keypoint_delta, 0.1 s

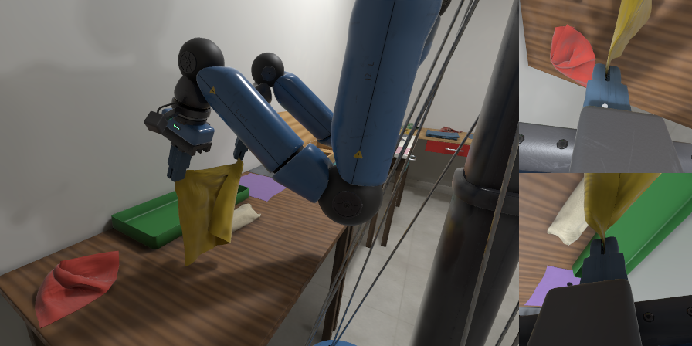R -47 185 703, -29 94 18, -94 -24 -24, 3. L -162 184 525, -29 94 18, 79 34 -51, 2. Base. Camera 456, 1 32 95, 100 -4 0

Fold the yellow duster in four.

R500501500495497501505500499 L500500500500499500500499500 B500500500
